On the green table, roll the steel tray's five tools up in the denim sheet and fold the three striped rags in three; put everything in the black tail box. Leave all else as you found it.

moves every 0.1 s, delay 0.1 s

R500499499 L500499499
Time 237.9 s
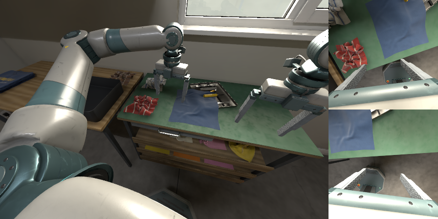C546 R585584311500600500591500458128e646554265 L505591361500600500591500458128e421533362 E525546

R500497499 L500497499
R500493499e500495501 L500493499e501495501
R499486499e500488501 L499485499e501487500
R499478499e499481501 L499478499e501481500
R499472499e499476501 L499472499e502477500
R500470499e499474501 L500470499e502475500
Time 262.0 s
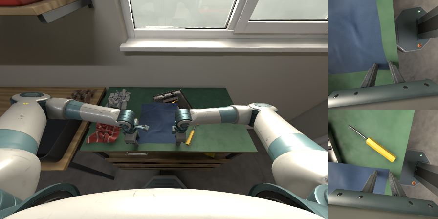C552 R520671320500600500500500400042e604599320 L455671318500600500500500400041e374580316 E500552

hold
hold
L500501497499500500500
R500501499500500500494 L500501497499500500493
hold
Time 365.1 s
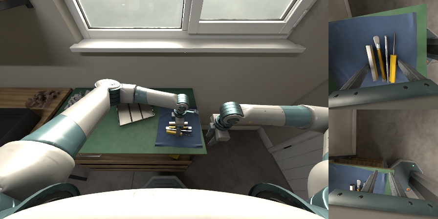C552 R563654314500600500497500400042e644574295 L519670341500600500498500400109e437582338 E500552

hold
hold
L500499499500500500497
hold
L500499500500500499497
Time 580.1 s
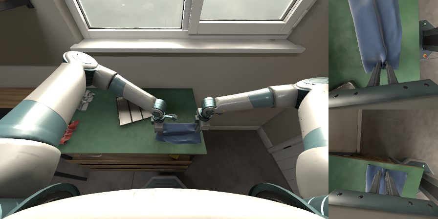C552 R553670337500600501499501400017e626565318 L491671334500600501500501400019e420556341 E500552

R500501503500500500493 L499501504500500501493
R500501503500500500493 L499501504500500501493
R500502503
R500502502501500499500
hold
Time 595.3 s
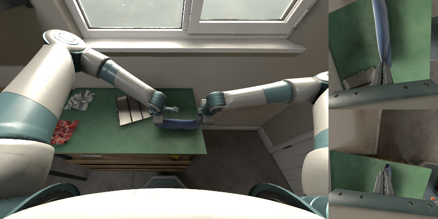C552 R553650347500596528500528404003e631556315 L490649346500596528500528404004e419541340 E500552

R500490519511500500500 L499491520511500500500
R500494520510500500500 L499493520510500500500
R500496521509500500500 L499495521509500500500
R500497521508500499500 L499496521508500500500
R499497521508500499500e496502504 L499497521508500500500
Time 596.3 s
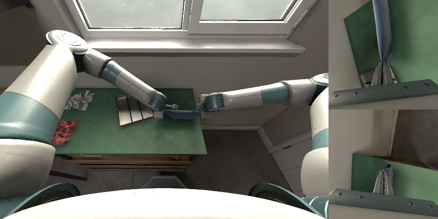C552 R553648363500587549500549413003e630558315 L490646363500587549500549413004e420541340 E500552

L499498502
hold
R499498499
hold
hold
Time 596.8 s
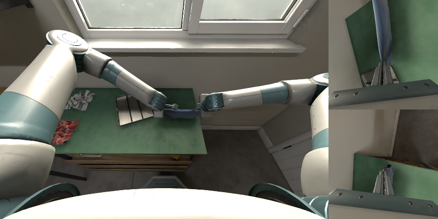C552 R553647364500587550500550413003e630558315 L490646364500587550500550413004e420541340 E500552

hold
hold
hold
hold
hold
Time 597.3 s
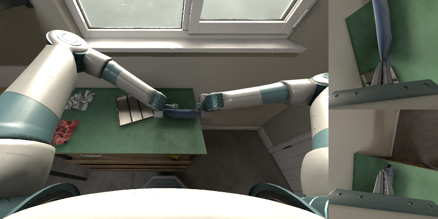C552 R553647364500587550500550413003e630558315 L490646364500587550500550413004e420541340 E500552

hold
hold
hold
hold
hold
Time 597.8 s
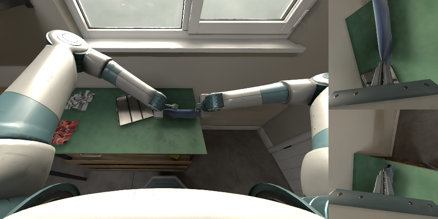C552 R553647364500587550500550413003e630558315 L490646364500587550500550413004e420541340 E500552

hold
hold
hold
hold
hold
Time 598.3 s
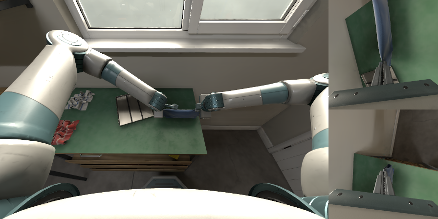C552 R553647364500587550500550413003e630558315 L490646364500587550500550413004e420541340 E500552

hold
hold
hold
hold
hold
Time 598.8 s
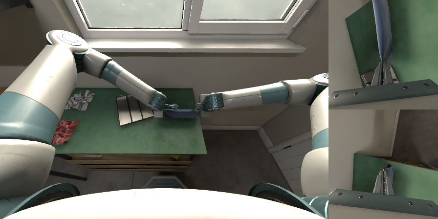C552 R553647364500587550500550413003e630558315 L490646364500587550500550413004e420541340 E500552

hold
hold
hold
hold
hold
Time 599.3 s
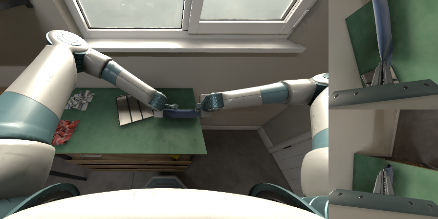C552 R553647364500587550500550413003e630558315 L490646364500587550500550413004e420541340 E500552

hold
hold
hold
hold
hold
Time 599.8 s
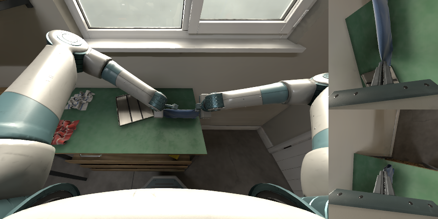C552 R553647364500587550500550413003e630558315 L490646364500587550500550413004e420541340 E500552

hold
hold
hold
hold
hold
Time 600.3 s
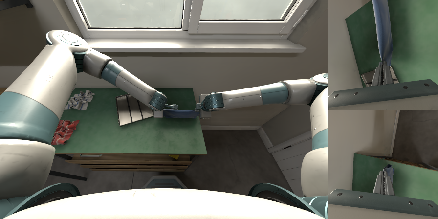C552 R553647364500587550500550413003e630558315 L490646364500587550500550413004e420541340 E500552

hold
hold
hold
hold
hold
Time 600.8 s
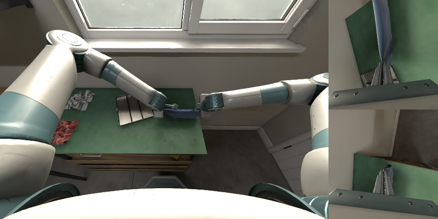C552 R553647364500587550500550413003e630558315 L490646364500587550500550413004e420541340 E500552

hold
hold
hold
hold
hold
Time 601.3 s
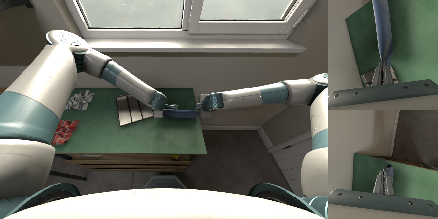C552 R553647364500587550500550413003e630558315 L490646364500587550500550413004e420541340 E500552

hold
hold
hold
hold
hold
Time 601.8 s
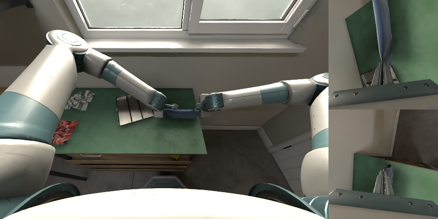C552 R553647364500587550500550413003e630558315 L490646364500587550500550413004e420541340 E500552

hold
hold
hold
hold
hold
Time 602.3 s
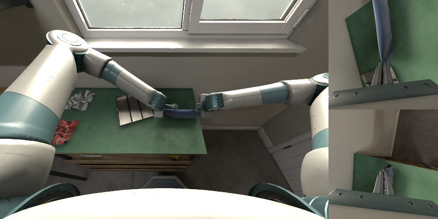C552 R553647364500587550500550413003e630558315 L490646364500587550500550413004e420541340 E500552

hold
hold
hold
hold
hold
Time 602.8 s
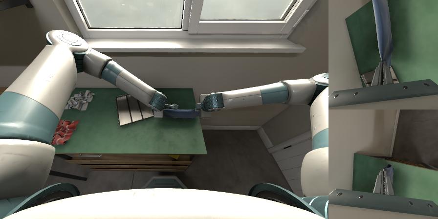C552 R553647364500587550500550413003e630558315 L490646364500587550500550413004e420541340 E500552

hold
hold
hold
hold
hold
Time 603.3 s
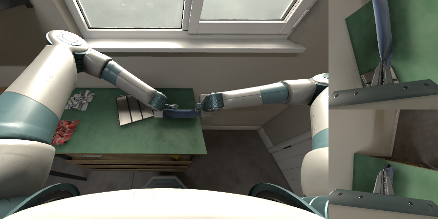C552 R553647364500587550500550413003e630558315 L490646364500587550500550413004e420541340 E500552

hold
R500501499 L499501499
R500505499 L499505498
R500509498 L499509497e503508501
R499510497501500500500 L498511496501500499500e502508501
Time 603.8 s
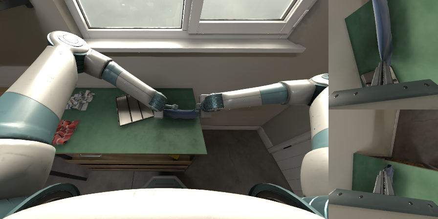C552 R553649364500587550500550413003e630558315 L490647364500587550500550413004e420542341 E500552

R499510496 L499510495e501508501
R499509494 L499509493
R499506491 L499507491
R500504488 L498505488
R500503486 L498503486
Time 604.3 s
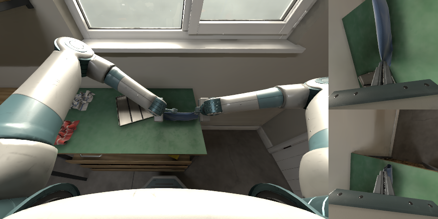C552 R553654363500587550500550413003e630562315 L490653362501586550500550414004e421546341 E500552

R500503484 L499503484
R499503484 L499503484
R499503484 L499503484
R499503485 L499503485
R499504485 L499503485
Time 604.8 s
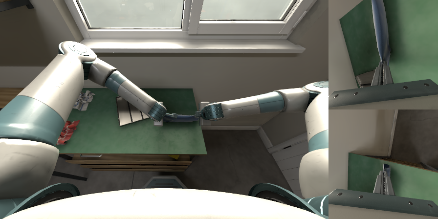C552 R553656357500586550500550414003e631565313 L490655356501586550500550414004e422549341 E500552

R499505485 L499505486
R500506486 L499506486
R499507487 L498507487
R499508487 L499508487
R499509488e499507500 L499509488
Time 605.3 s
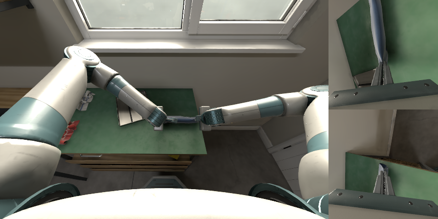C552 R553658352500586550500550414003e631568312 L490657351501586550500550414004e423553341 E500552

R499509488e498507501 L499510488e506508499
R499509490 L499510489e506510500
R499509490 L499510490e504510500
R499510491 L499510491e503513499
R499510491 L499511492e502513499
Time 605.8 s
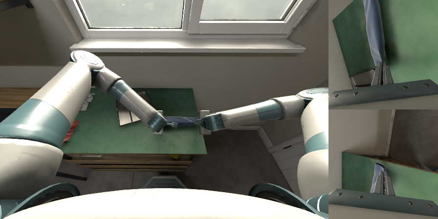C552 R553662348500586550500550414003e631571312 L490661347501586550500550414004e425556341 E500552

R499509493 L499511493e499514499
R500508494 L499510494e495517498
R500506495 L499508495e493519497
R499504496 L499506496e492517497
R499502498 Le493514497
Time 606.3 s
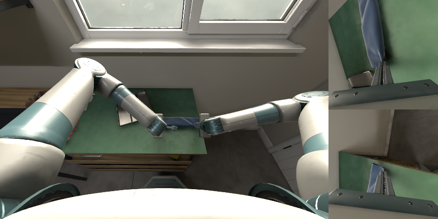C552 R553666345500586550500550414003e631574311 L490666345501586550500550414004e425562341 E500552

hold
hold
hold
hold
hold
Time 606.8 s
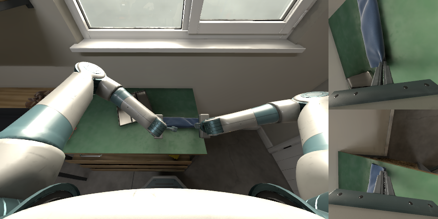C552 R553667345500586550500550414003e631574311 L490666344501586550500550414004e423566340 E500552

hold
hold
hold
hold
hold
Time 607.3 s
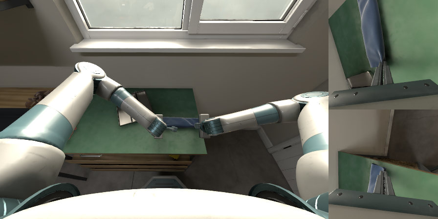C552 R553667345500586550500550414003e631574311 L490666344501586550500550414004e423566340 E500552

hold
R499499499500500500510 L499499499500500500510
L499499499500500500509
hold
hold
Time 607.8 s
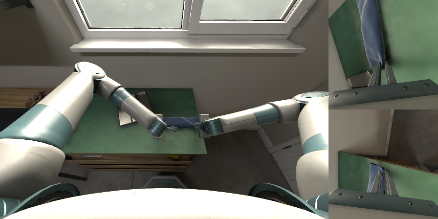C552 R553667345500587550500550413013e631574311 L490666344500586550500550414013e423566340 E500552

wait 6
R499494496500501500503 L499495496500500500503
R499489492499501500509 L499490493499500500508
R499483490498500500500 L499484491497500500500
R500479489495500500506 L499479490494499501507
R500476491489500499500 L499477492489500501500
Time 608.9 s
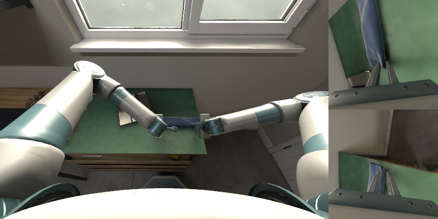C552 R553664344500587549500549413022e631573311 L490664343500587549500549413021e423564340 E500552

R500475493483500500504 L499475494484500501504e487464501
R499475496481500500500 L499476497482500500500e484462500
R498477497482500500500e498466508 L499478497482500499500
R498481497485500500500e497473507 L500482497485500499500
R498485498489500500500e497478506 L500485498489500500500
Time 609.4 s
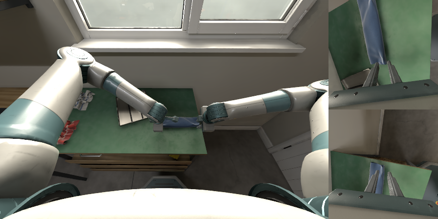C552 R553655341500595531500531405032e632561313 L490655341500595531500531405032e418551341 E500552

R499491498 L500491498493500500500
R499495499497501500503 L500495499496500500503
hold
R499498499499500500500 L499499499
hold
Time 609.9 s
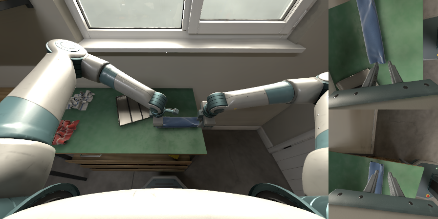C552 R553651341500598521499521402035e631556314 L490651341500598521500521402035e416547340 E500552

hold
hold
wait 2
R498487497498500500500 L496487498498500500500
R497475496496500500500 L492475497496500500500
R494462494493500500500 L485461495493500499500
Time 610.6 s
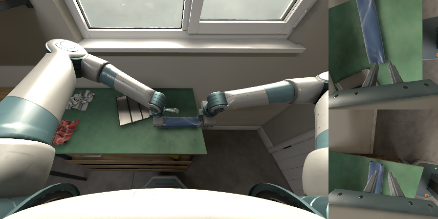C552 R553650341500598520500520402035e631555314 L490651340500598520500520402035e416546340 E500552

R491458492491500500500 L478456494491500499500
R487461492491500500500e491473508 L470458493491500499500
R484468493492500500500 L464464492493500500500
R480474494494500500500 L456470492494500500500
R477478495495500500500 L450475492495500500500
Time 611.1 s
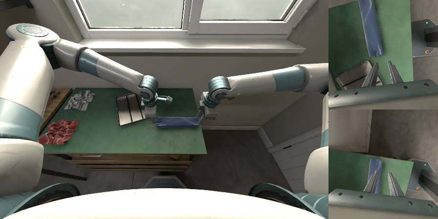C552 R550636339500600510500510400035e630545316 L481635339501599510500510400035e403535335 E500552

R474482494495500500500 L442478492495500500500e444485469
R471484495496500500500 L437482492496500500500
R470489496496500500500 L437486492496499501500
R472492497497500500500 L441491492496500501500
R477495498497500500500 L451494493497500501500
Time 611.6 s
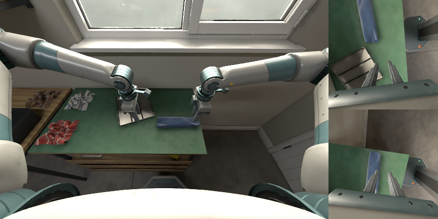C552 R540629337500600503500503400035e621541323 L458627336501600504500504400035e379529322 E500552

R482498498 L462497495
L477498496
R495499499 L489499497499500500500
R499499499
hold
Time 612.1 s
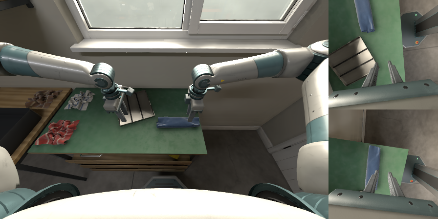C552 R533628337500600501500501400035e615541327 L444625334501600501500501400035e367530312 E500552

hold
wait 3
R501500499 L501499500
hold
hold
R501499499 L501499499
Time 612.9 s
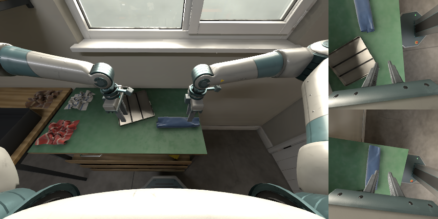C552 R533628337500600501500501400035e615541327 L444625334501600500500500400035e366530312 E500552

hold
hold
B500502500
B500506500
B500513500
B500520500
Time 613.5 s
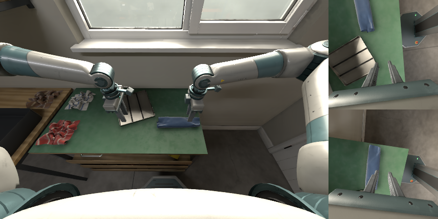C552 R533628337500600501500501400035e615541327 L444625334501600500500500400035e366530312 E500552

L497500499500500500500 B500527499
B500534499
B500540500
L499499499 B500545500
B500551499
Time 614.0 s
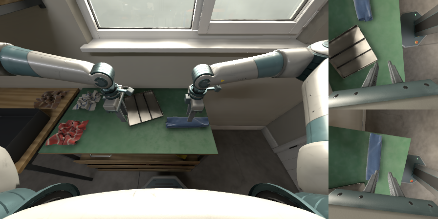C552 R533628337500600501500501400035e617541327 L444625334500600500500500400035e368530312 E500552

B500556499
B500560499
B500563499
B500566499
B500569500
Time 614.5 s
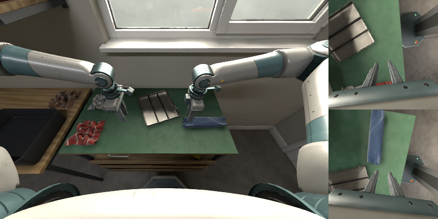C552 R533628337500600501500501400035e618541327 L444625334500600500500500400035e370530312 E500552

B500571500
B500571499
B500572499
B500572499
B500571499
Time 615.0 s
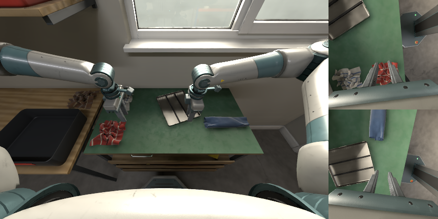C552 R533628337500600501500501400035e615541327 L444625334500600500500500400035e367530312 E500552

B500569499
B500566499
B500563499
B500560499
B500556499
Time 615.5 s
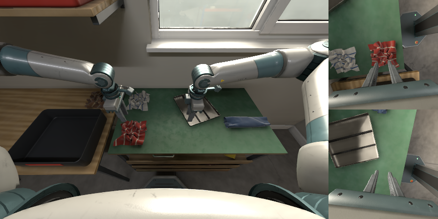C552 R533628337500600501500501400035e619541327 L444625334501600500500500400035e370530312 E500552

B500551500
B500546500
B500540499
B500534499
B500527500
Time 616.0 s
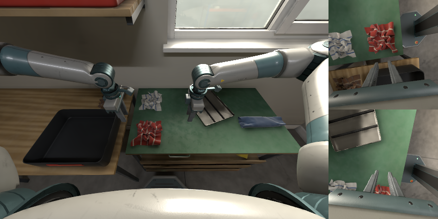C552 R533628337500600501500501400035e616541327 L444625334501600500500500400035e368530312 E500552

B500521500
B500514500
B500507500
hold
hold
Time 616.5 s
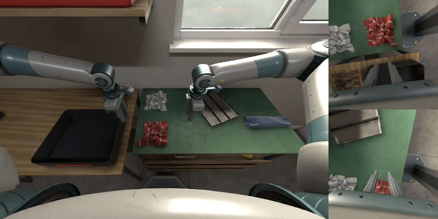C552 R533628337500600501500501400035e616541327 L445625334501600500500500400035e368530312 E500552

hold
hold
hold
R500500499 L500500499
R500505499e500507500 L500505499e501506501
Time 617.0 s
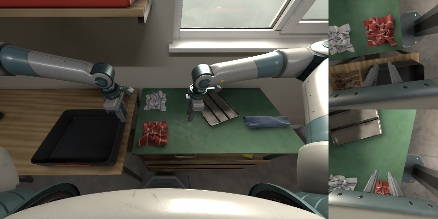C552 R533628337500600501500501400035e615541327 L444625334500600500500500400035e367530312 E500552

R501513499e500515500 L501513499e501515501
R501523499e499524500 L501523499e501524501
R500530499e499530501 L501529499e501531502
R500532499e499532501 L500532499e501532502
R500531499e499532501 L500531499e501531502
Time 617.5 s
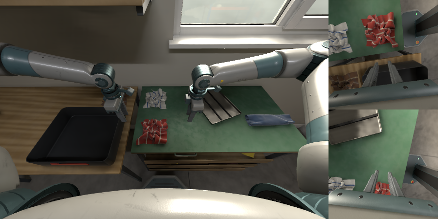C552 R533629337500600501500501400035e615542327 L444626334500600500500500400035e367530312 E500552

R500528499e500529500 L500528499e501529501
R500521499e500525500 L501521499e500525500
hold
L500504499
hold
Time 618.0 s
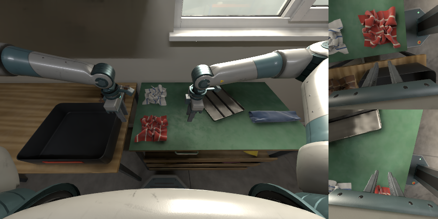C552 R533628337500600501500501400035e615541327 L444625334501600500500500400035e367530312 E500552

R501500498
hold
hold
R498500500500500500497 L502500500500500500497
R486500505500500501500 L510501505
R471501512500500502500 L521502512500500499500
